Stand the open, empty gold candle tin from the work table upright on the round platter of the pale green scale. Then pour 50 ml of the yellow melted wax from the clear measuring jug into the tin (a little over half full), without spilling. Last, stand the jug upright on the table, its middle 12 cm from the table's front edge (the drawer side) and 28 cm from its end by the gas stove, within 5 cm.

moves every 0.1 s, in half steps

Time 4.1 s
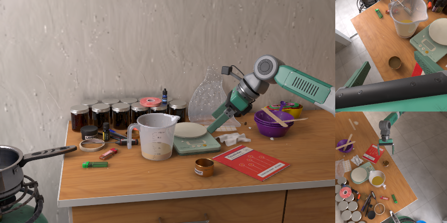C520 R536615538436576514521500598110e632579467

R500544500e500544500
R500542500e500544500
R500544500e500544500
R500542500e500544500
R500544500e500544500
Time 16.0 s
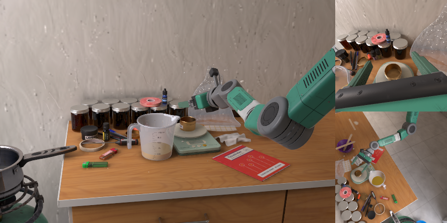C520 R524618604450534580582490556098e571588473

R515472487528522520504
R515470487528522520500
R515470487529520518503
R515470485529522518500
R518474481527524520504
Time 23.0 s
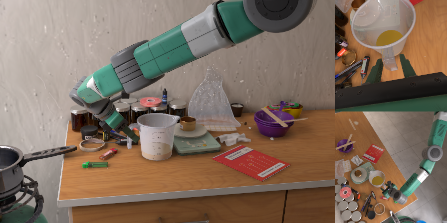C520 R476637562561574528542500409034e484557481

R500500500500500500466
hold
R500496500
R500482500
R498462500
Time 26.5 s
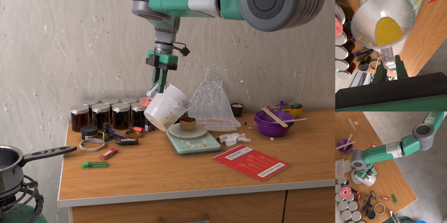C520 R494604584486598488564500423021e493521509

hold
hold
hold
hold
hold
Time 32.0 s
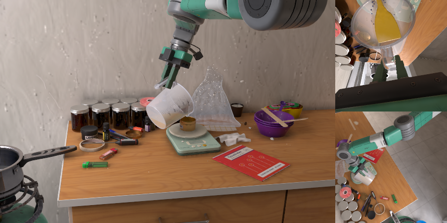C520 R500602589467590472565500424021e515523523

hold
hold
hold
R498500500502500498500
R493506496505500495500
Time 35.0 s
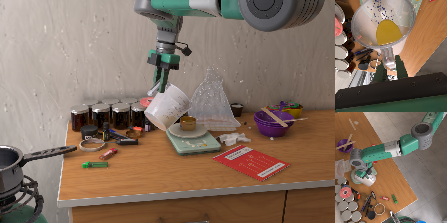C520 R494604585486598488564500423021e494520510

hold
hold
R490504498508504491500
R480510496514506480500
R471514494520508473500
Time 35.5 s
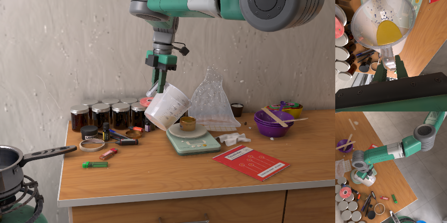C520 R493605584492599493563500422021e490521506

R471516494522508472500
R471516490523510470500
R473516482521512470500
R475516470518518471500
R480516457514522470500
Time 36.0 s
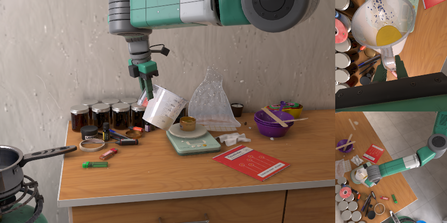C520 R486609580519598510553499415021e479529491

R483516445512524472500
R484518438509526475500
R487518432507528475500
R487518432507530475500
R487516432507530475500
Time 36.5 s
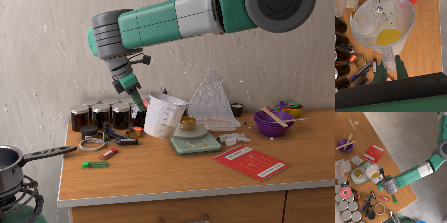C520 R482614564544589511530496405021e473539476

R485516432507528475500
R486520430507528475500
R486526428507528475500
R487538434506524479500
R485550442505518485500
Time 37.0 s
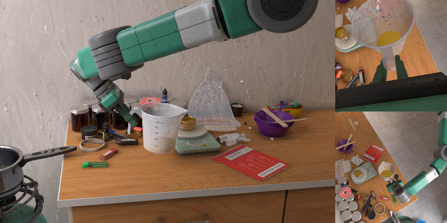C520 R478620546564577503505499400021e474547470

R490556457502510492500
R493556472
R495550485500502500500
R496542491
R499532496
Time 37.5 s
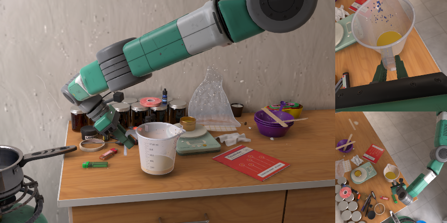C520 R476634539567574500500500400021e478554472

R500522498
R500512500
hold
hold
hold
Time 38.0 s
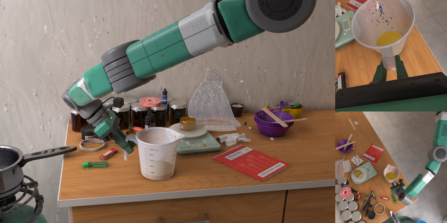C520 R476637538567574500500500400021e480555474

R500500500500500500539
hold
hold
hold
R496496499500498500509
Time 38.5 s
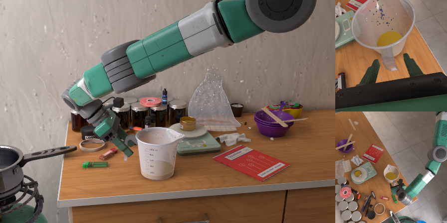C520 R476637538567574500500500400060e480555474

R484478501
R469454500500500500516
R463432501
R465420499500500500514
R474416499
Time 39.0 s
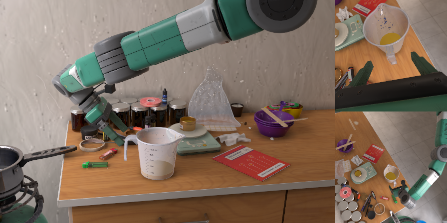C520 R469624539567575500501500400099e475549472

R482418500500500500511
R487428502
R492438500
R496464499
hold
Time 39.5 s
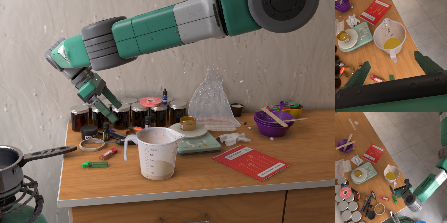C520 R465607539566575501501500400110e471541467

hold
hold
R500500500
hold
hold
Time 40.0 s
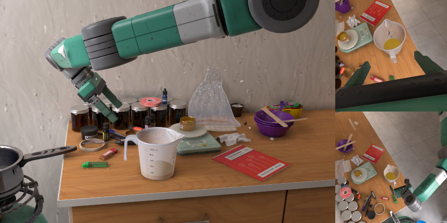C520 R466607538567575500501500400110e471541467

hold
hold
hold
hold
hold
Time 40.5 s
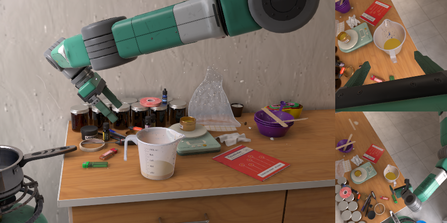C520 R466607538567575500501500400110e471541467

hold
hold
hold
hold
hold
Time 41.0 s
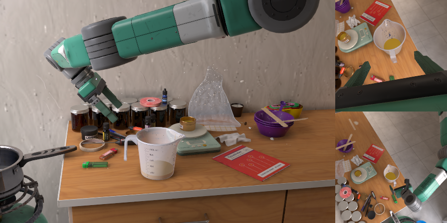C520 R466607538567575500501500400110e471541467

done
